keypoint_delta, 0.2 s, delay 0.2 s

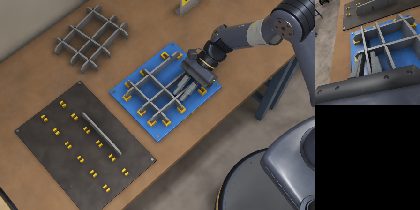R 62 1311 640, -60 58 -55, -68 0 73, 19. Base. Camera 2209, -1 91 42, 100 1 0

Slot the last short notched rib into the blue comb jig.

R500483500499500500499500500 B500500500
